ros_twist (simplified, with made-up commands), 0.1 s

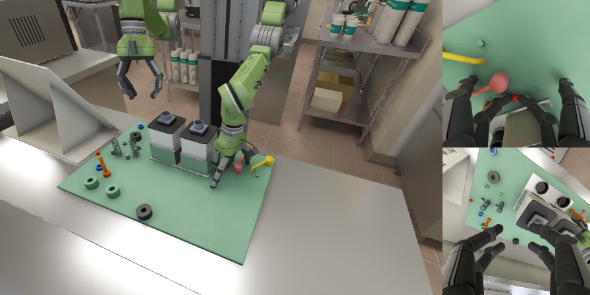R 451 -119 1054, 25 11 -96, -39 92 0, 43, tips 18 -29 146, 18 30 147, -18 29 147, -18 -29 147. L 474 149 848, -1 -1 -100, 86 -52 0, 126, tips 18 80 145, 18 -74 147, -18 -15 148, -18 11 148. Base. Camera 965 235 1353, -75 -17 -64, -25 97 4

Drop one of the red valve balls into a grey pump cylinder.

right_twist: {linear: {x: 0.000, y: 0.000, z: 0.000}, angular: {x: 0.00, y: 0.00, z: 0.00}}
right_gripper: {position: 0.043}
right_thumb: {thumb_x: 0.000, thumb_y: 0.000, thumb_z: 0.000}
right_index: {index_x: 0.000, index_y: 0.000, index_z: 0.000}
right_middle: {middle_x: 0.000, middle_y: 0.000, middle_z: 0.000}
right_ring: {ring_x: 0.000, ring_y: 0.000, ring_z: 0.000}
left_twist: {linear: {x: -0.008, y: 0.005, z: 0.030}, angular: {x: 0.00, y: 0.00, z: 0.00}}
left_gripper: {position: 0.126}
left_thumb: {thumb_x: 0.000, thumb_y: 0.000, thumb_z: 0.000}
left_index: {index_x: 0.000, index_y: 0.000, index_z: 0.000}
left_middle: {middle_x: 0.000, middle_y: 0.000, middle_z: 0.000}
left_ring: {ring_x: 0.000, ring_y: 0.000, ring_z: 0.000}
cmd_vel: {linear: {x: 0.000, y: 0.000}, angular: {z: 0.00}}
